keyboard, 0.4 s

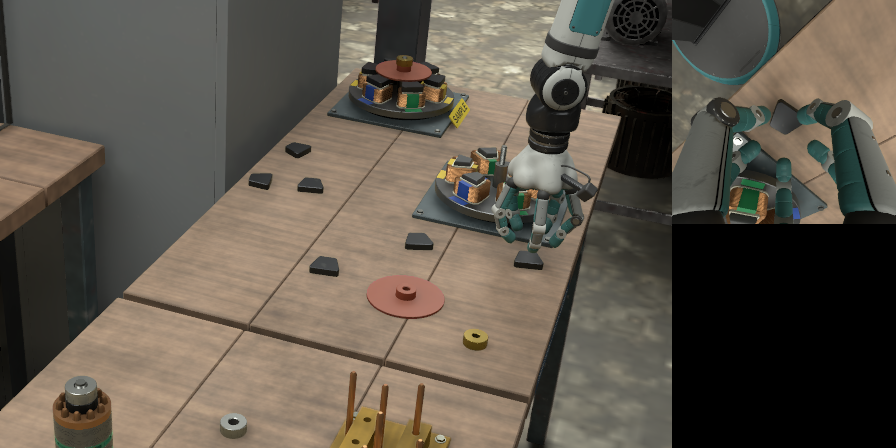R 359 795 1484, 0 100 1, -92 0 40, 55, tips 0 -36 147, 34 -11 147, 21 28 147, -21 29 147, -34 -11 147. Base. Camera 1707, 3 47 88, 100 -6 0

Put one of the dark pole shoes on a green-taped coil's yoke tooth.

> f2 s1
